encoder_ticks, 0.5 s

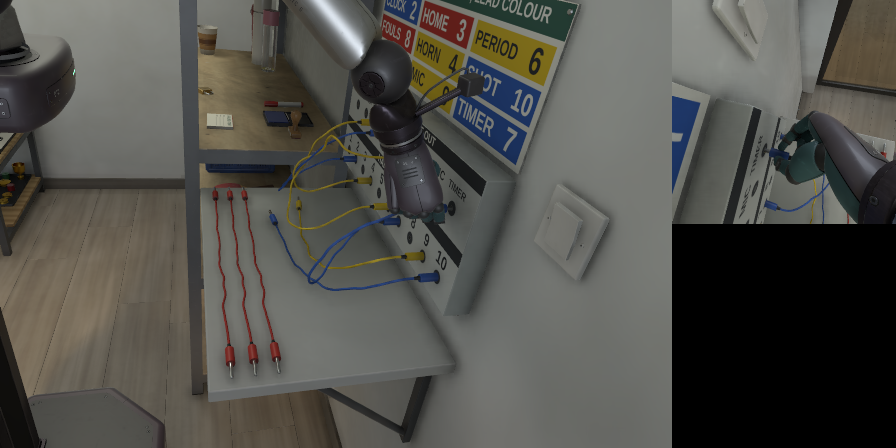R joints 25 57 0 72 17 25 73, 704 -233 277, 58 50 -64, -1 -78 -62, 2, tips 15 35 123, 17 59 124, 7 45 63, -10 44 55, -22 42 51. Torso joints 941. Base. Camera 350 -807 607, 28 81 -51, 96 -25 13
2337,2698,2051,2867,2245,2337,2881,2,15,35,123,17,59,124,7,45,63,-10,44,55,-22,42,51,941,0,0,2048

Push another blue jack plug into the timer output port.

2356,2672,2068,2929,2250,2303,2858,5,14,33,123,17,61,124,7,45,63,-10,44,55,-21,42,51,941,0,0,2048
